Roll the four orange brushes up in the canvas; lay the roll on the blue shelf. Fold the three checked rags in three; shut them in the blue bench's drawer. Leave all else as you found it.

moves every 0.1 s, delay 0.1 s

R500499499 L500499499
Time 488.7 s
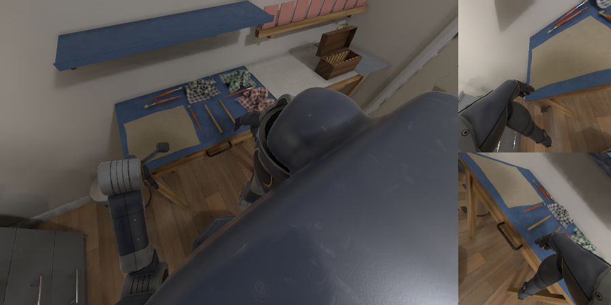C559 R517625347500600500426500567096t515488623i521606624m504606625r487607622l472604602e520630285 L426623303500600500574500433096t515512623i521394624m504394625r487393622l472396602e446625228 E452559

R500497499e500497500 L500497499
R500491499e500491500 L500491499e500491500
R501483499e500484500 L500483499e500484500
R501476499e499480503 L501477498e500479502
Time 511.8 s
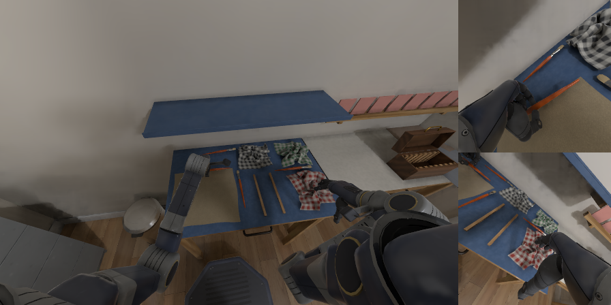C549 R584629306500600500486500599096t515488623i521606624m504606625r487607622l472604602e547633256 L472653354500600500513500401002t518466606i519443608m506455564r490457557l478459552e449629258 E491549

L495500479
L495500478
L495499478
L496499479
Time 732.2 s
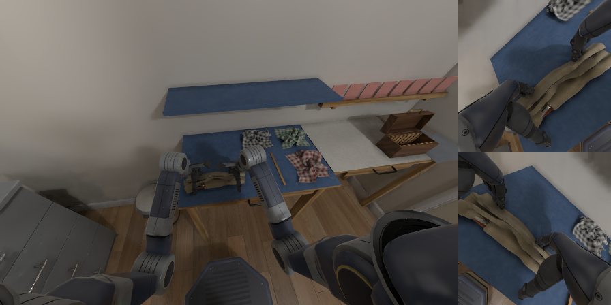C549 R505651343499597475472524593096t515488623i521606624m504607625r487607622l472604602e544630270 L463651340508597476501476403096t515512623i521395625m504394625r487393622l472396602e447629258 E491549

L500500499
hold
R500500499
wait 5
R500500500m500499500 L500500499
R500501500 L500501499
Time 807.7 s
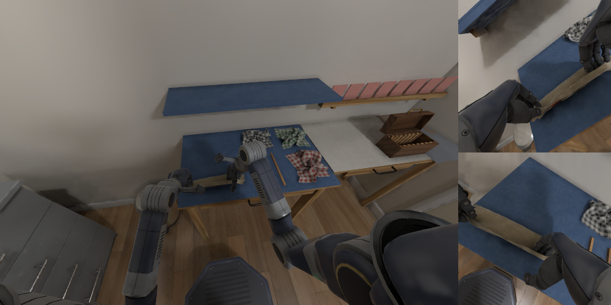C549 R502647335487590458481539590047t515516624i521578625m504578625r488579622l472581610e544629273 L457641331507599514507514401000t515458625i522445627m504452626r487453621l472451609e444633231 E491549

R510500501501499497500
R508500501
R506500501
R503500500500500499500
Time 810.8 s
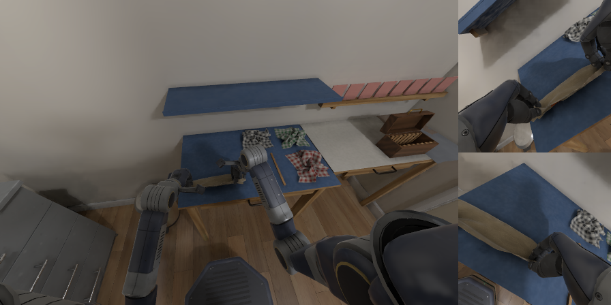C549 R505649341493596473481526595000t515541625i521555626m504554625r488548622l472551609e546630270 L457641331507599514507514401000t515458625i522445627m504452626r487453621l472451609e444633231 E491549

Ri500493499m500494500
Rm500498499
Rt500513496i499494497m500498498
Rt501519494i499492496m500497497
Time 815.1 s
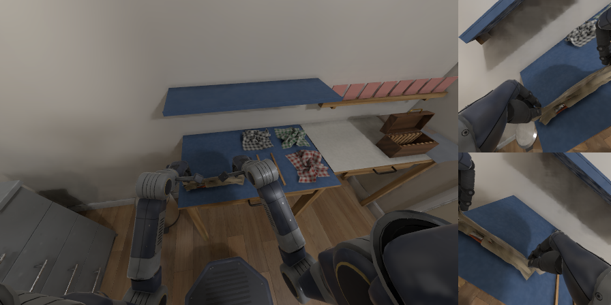C549 R506635341490599509479489597000t516544625i521555627m503551626r488547622l472550609e548633256 L456633334507599511507511401000t516458625i522445627m504452626r487453621l472451609e445633242 E491549

hold
hold
hold
hold
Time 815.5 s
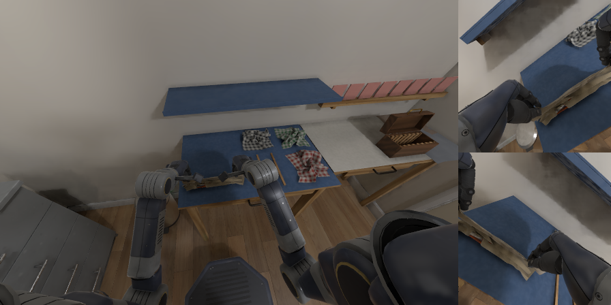C549 R506635341490599509479489597000t516544625i521555627m503551626r488547622l472550609e548633256 L456632334507599511507511401000t516458625i522445627m504452626r487453621l472451609e445633242 E491549

hold
hold
hold
hold
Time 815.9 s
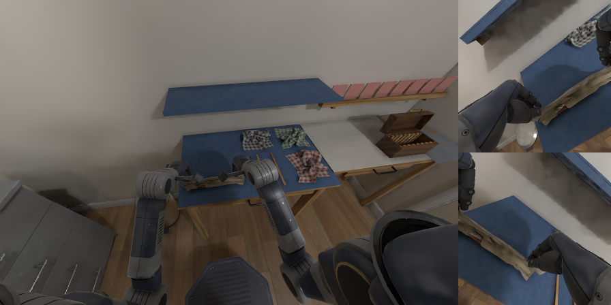C549 R506635341490599509479489597000t516544625i521555627m503551626r488547622l472550609e548633256 L456632334507599511507511401000t516458625i522445627m504452626r487453621l472451609e445633242 E491549

hold
hold
hold
hold
hold
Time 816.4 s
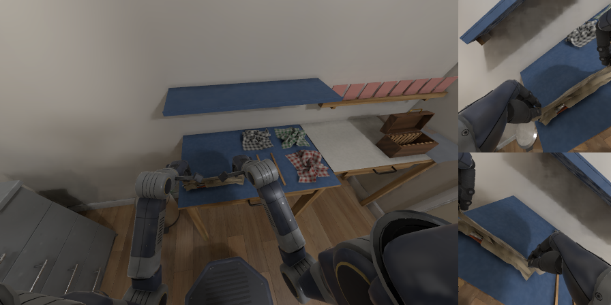C549 R506635341490599509479489597000t516544625i521555627m503551626r488547622l472550609e548633256 L456632334507599511507511401000t516458625i522445627m504452626r487453621l472451609e445633242 E491549

hold
hold
hold
R501497499 L500497499
R501495500 L499495500
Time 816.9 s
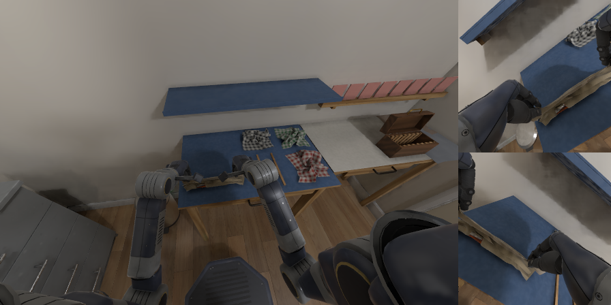C549 R506635341490599509479489597000t516544625i521555627m503551626r488547622l472550609e548633256 L456632334507599511507511401000t516458625i522445627m504452626r487453621l472451609e445633242 E491549

R501494500 L499493500
R501493500 L499493500
R501493500 L499493500
R501495500 L499494499
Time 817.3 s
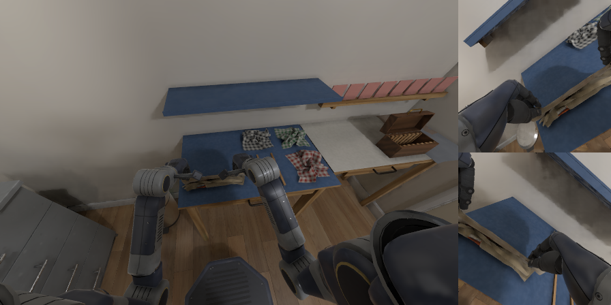C549 R506633342490599509479489597000t516544625i521555627m503551626r488547622l472550609e548633258 L456630334507599511507511401000t516458625i522445627m504452626r487453621l472451609e446632244 E491549

R501497500 L499497499
hold
hold
hold
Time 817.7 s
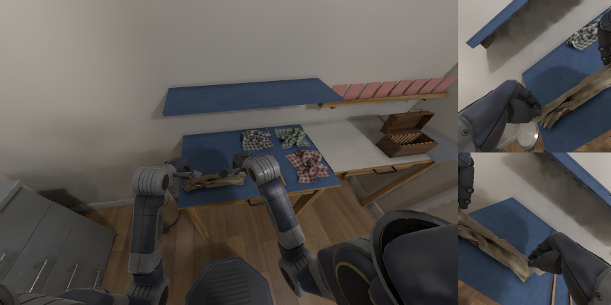C549 R506632342490599509478489597000t516544625i521555627m503551626r488547622l472550609e548632259 L456628335507599512507511401000t516458625i522445627m504452626r487453621l472451609e446632245 E491549

R501500499 L500500498
R501501498 L500501497
R501502496 L500502495
R501502494501500500500 L501503493
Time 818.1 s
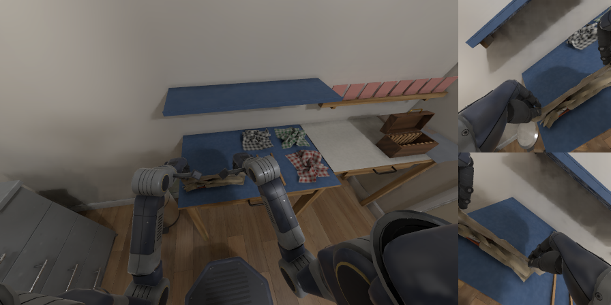C549 R507632341490599509479489597000t516544625i521555627m503551626r488547622l472550609e548633258 L456629334507599511507511401000t516458625i522445627m504452626r487453621l472451609e446632244 E491549

R501503493502500500500 L502504492501500500500
R501505492502500500500 L502505490502500500500
R501506491502500500500 L502506489502500500500
R501506490502500500500 L502506489502500501500
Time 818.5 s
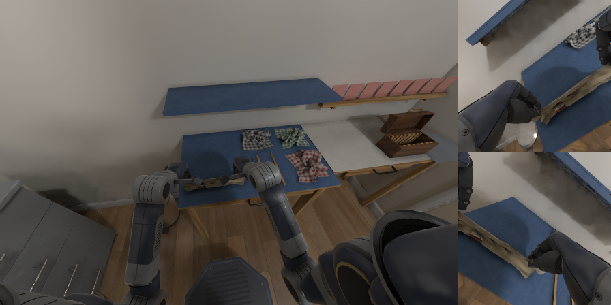C549 R507634339490599511479487597000t516544625i521555627m503551626r488547622l472550609e549633254 L457631331507599513507513401000t516458625i522445627m504452626r487453621l472451609e445633239 E491549

R500507491502500501500 L502507490502500501500
R501507491 L502508490
R501507491502500500500 L501508490502500500500
R501507492 L501508490
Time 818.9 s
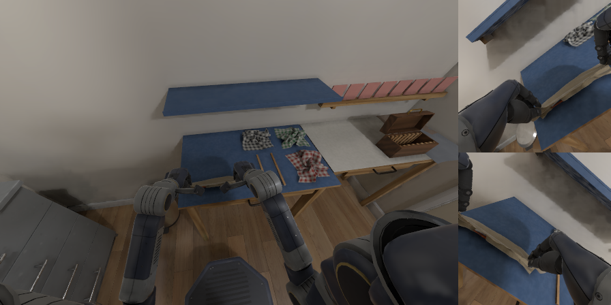C549 R507637335489598513479484596000t516544625i521555627m503551626r488547622l472550609e551633246 L458634327506599516507515401000t516458625i522445627m504452626r487453621l472451609e444633231 E491549

R501507492502500500500 L501509490502500500500
R502508493 L502509492
R501509494501500500500 L502510493501500500500
R501510495502500500500 L501511493502500501500
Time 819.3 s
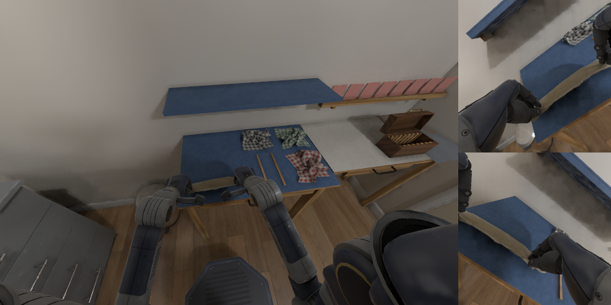C549 R508641332489598516479482596000t516544625i521555627m503551626r488547622l472550609e552632238 L458639323506598518507518402000t516458625i522445627m504452626r487453621l472451609e442631221 E491549

R501510495 L500511494
R501509495501500501500 L501511494501500500500
R501509496502500501500 L501511495502500500500
R501510497 L500511496
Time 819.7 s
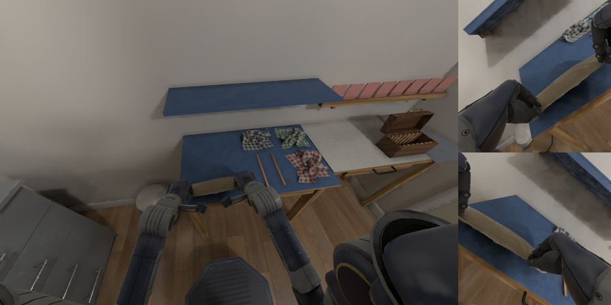C549 R508646331488598519479479595000t516544625i521555627m503551626r488547622l472550609e554630232 L458644321506598521507520402000t516458625i522445627m504452626r487453621l472451609e440629214 E491549

R500510497501500500500 L500511497501500500500
R500510498501500500500 L500512498501500500500
R500509499502500500500 L500512499502500500500
R501509500 L500510499
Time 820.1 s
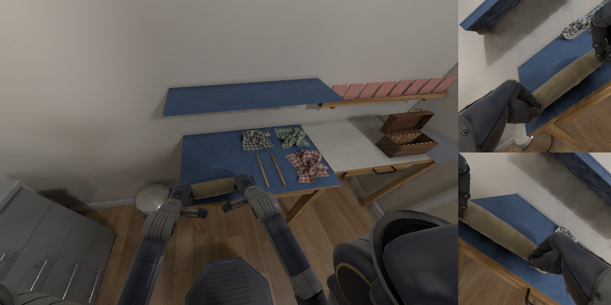C549 R508650330488597520478477595000t516544625i521555627m503551626r488547622l472550609e555629229 L458650320506597523507522403000t516458625i522445627m504452626r487453621l472451609e440628210 E491549

R501507500 L500508499501500500500
R500505500501501501500 L500506500502500501500
R500504500 L500505500
R500502499501500500500
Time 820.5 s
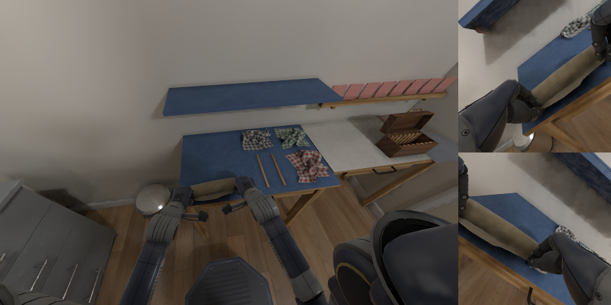C549 R508653330488597521479476595000t516544625i521555627m503551626r488547622l472550609e555629227 L458653321505597525507524403000t516458625i522445627m504452626r487453621l472451609e439627209 E491549

L500501499
hold
hold
hold
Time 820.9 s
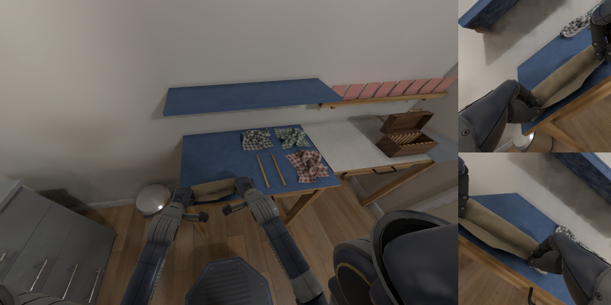C549 R508653331488597522479476595000t516544625i521555627m503551626r488547622l472550609e555628227 L458653321505597525507524403000t516458625i522445627m504452626r487453621l472451609e439627208 E491549

hold
hold
hold
hold
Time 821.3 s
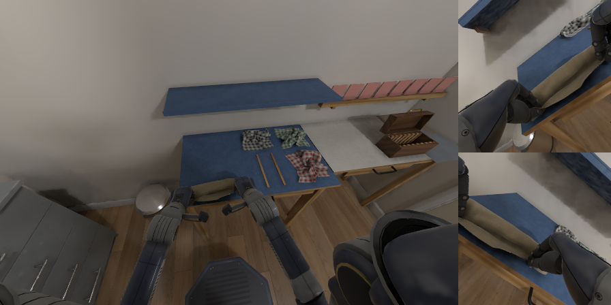C549 R508653331488597522479476595000t516544625i521555627m503551626r488547622l472550609e555628227 L458653321505597525507524403000t516458625i522445627m504452626r487453621l472451609e439627208 E491549

hold
hold
hold
hold
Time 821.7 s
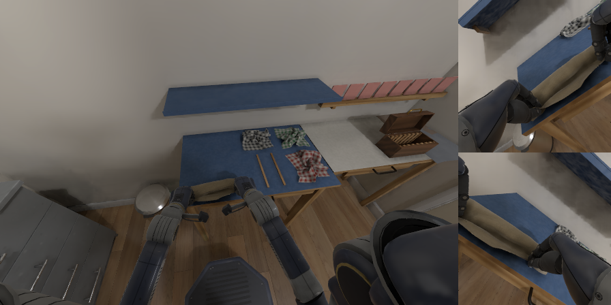C549 R508653331488597522479476595000t516544625i521555627m503551626r488547622l472550609e555628227 L458653321505597525507524403000t516458625i522445627m504452626r487453621l472451609e439627208 E491549

hold
hold
hold
hold
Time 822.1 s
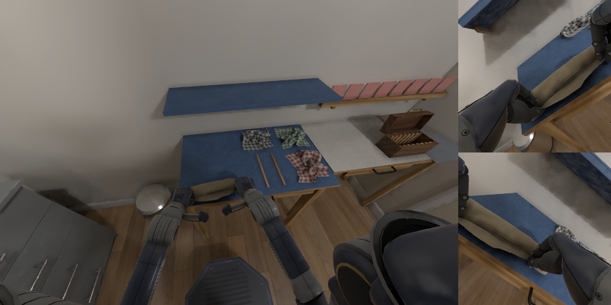C549 R508653331488597522479476595000t516544625i521555627m503551626r488547622l472550609e555628227 L458653321505597525507524403000t516458625i522445627m504452626r487453621l472451609e439627208 E491549

hold
hold
hold
hold
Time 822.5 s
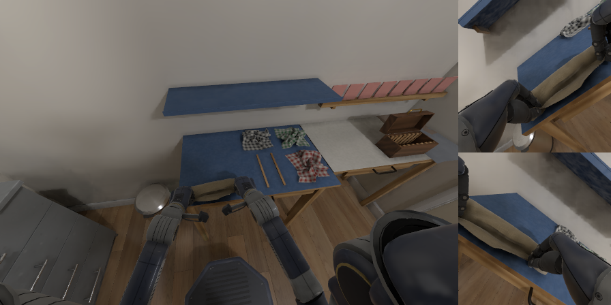C549 R508653331488597522479476595000t516544625i521555627m503551626r488547622l472550609e555628227 L458653321505597525507524403000t516458625i522445627m504452626r487453621l472451609e439627208 E491549

hold
hold
hold
hold
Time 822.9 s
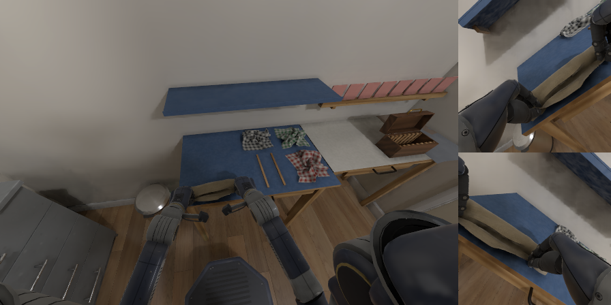C549 R508653331488597522479476595000t516544625i521555627m503551626r488547622l472550609e555628227 L458653321505597525507524403000t516458625i522445627m504452626r487453621l472451609e439627208 E491549

hold
hold
hold
hold
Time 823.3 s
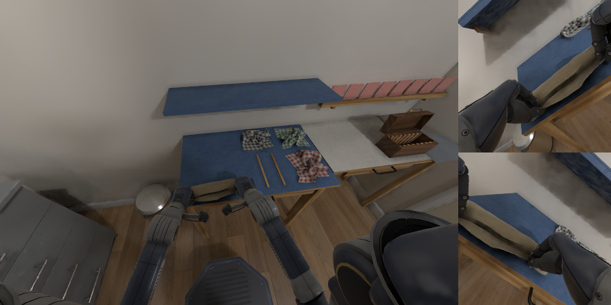C549 R508653331488597522479476595000t516544625i521555627m503551626r488547622l472550609e555628227 L458653321505597525507524403000t516458625i522445627m504452626r487453621l472451609e439627208 E491549

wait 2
R501500499m501496497
R501500498t500507497i500497498m501505499r499509502l498507503 L500500497t500494498i499502499m500496500r499491502l498493502
R501499496t499482501i500520501m500521501r498524503l497522504 L501499495t499517501i500482501m499480501r498475503l499482503
R501498494t499462500i500533500m500532501r499538500l500536500 L501498494t500532500i499473500m500464500r499463501l499465500
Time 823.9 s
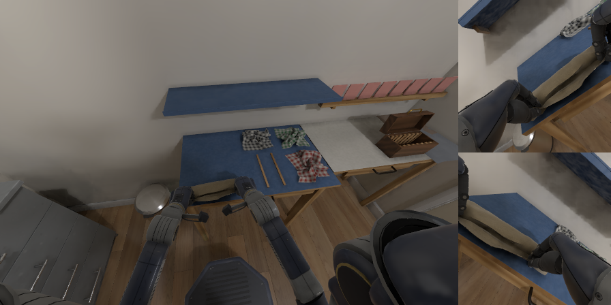C549 R508653330488597522479476595000t516544625i521556627m504553626r487549622l471551610e555628226 L458653320505597525507524403000t516458625i521445627m504451626r487451622l471449610e439627208 E491549

R501498493t500465500i499526499m500525500l502531497 L501498493t499537500i500470499r500468498l501471499
R501498492t500475498i499517498m501514499r502515498l503517497 L501499493t500524498i500481498m501484498r502482497l501482497
R501498492t500490498i500506498m500509499r501508498l502508498 L501498493m500491498r502492498l502490497
R501498492 L502497492m500494499l502494498
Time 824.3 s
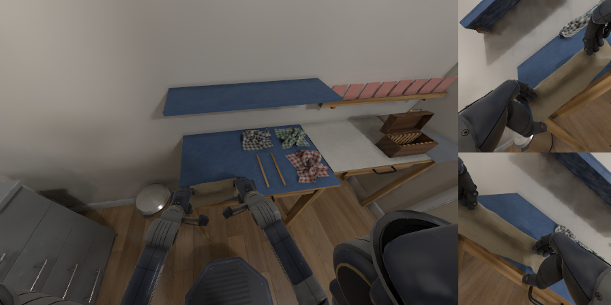C549 R508653327488597522479476595063t515507625i521587626m504584626r487586623l471589609e556627223 L459653317505597525507524403064t515494625i521412626m504416626r487412622l471414610e439626205 E491549

R501496492 L502495492l502498500
R501493493 L501493493l501500500
R501490494 L501490494l500499500
R500488496 L501488495
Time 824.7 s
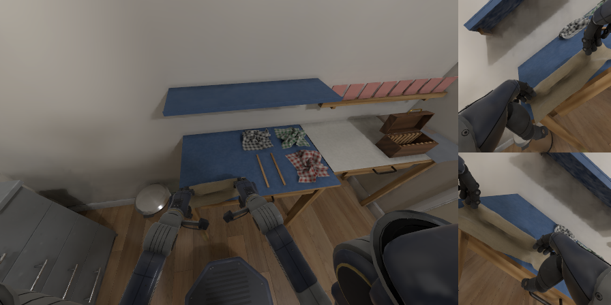C549 R509651325488597522479476595069t515505624i521589625m504589626r487590621l473590609e556626221 L459651315505597525507525403070t515496624i521411626m504411625r488410621l473410609e438625203 E491549

R500485499 L500486498
R500485501 L500486501
R500491501 L500491501
hold
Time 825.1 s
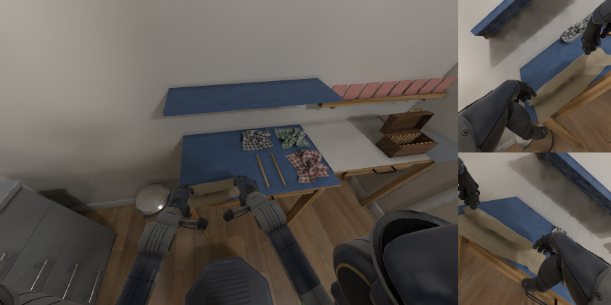C549 R509645324488597522479476595069t515505624i521589625m504589626r487590621l473590609e556627223 L459645314505597525507524403070t515496624i521411626m504411625r488410621l473409609e438625204 E491549

hold
R496499503499499500500 L501499504499500499500
R492498507497498501500 L502498510497500497500
R487498512495498503500 L503498515496501496500
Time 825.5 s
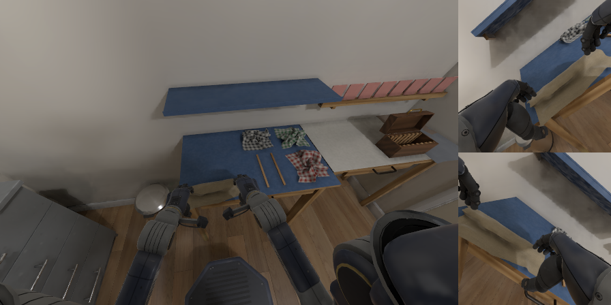C549 R507644325488597521478477595069t515505624i521589625m504589626r487590621l473590609e555628227 L460644316506597523507523403070t515496624i521411626m504411625r488410621l473409609e439627208 E491549

R483498516493498503500 L504497519495501495500
R482497517492497503500 L504497520494501495500
R482496517493497503500 L504497520494501495500
R483496517493497503500 L504496519494501495500
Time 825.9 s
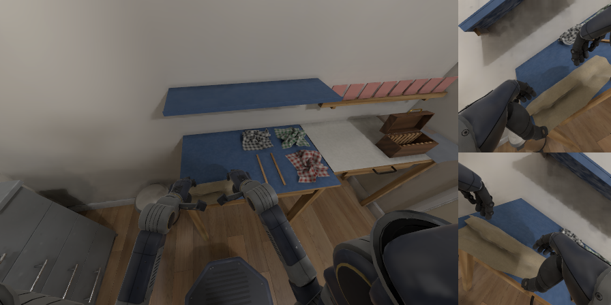C549 R500643332482598510475486596069t515505624i521589625m504589626r487590621l473590609e551632244 L462643323514598515507514401070t515496624i521411626m504411625r488410621l473409609e442632223 E491549

R483496516493497503500 L504496518495501495500
R486497513495498503500 L504497515496501496500
R490498508497499502500 L503498511497501497500
R495498503498499501500 L501498505
